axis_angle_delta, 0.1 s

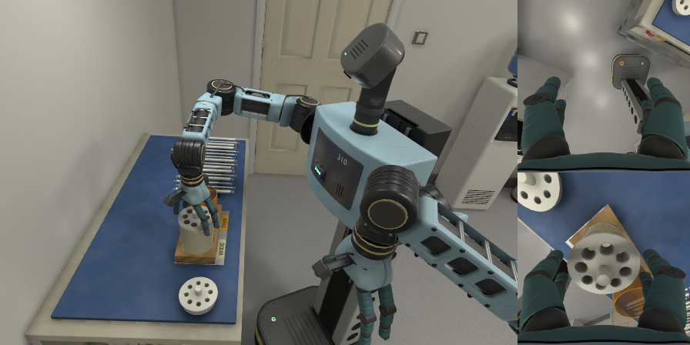R 462 -122 148, -2 -1 -100, 50 -86 0, 108, tips 19 -62 131, 19 62 132, -19 63 131, -19 -63 132. L 302 331 322, 0 0 -100, 0 -100 0, 112, tips 19 66 131, 19 -66 131, -19 -66 131, -19 66 131. Base. Camera 592 545 795, -35 -73 -58, -92 39 7

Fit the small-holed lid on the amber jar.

right position: 0.0 0.0 0.1; gripper: 11.2; thumb: 0.0 -0.3 0.0; index: 0.0 0.3 0.0; middle: 0.0 0.2 0.0; ring: 0.0 -0.1 0.0
left position: 0.0 0.0 0.0
base: 0.0 0.0 0.0
